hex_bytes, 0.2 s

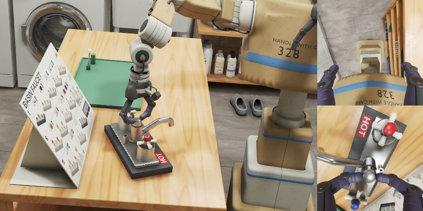R -5 839 1401, 0 100 -1, -74 0 -67, 22, tips 0 -21 129, 0 17 130. L 527 584 1471, 0 100 0, -99 0 14, 126, tips 0 75 146, 0 -74 147. Base. Camera 1810, 4 48 87, 100 -8 0

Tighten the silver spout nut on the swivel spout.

8068027FE8027EB813F1C800800800800800800800800800800800800000800800800800800800800800800
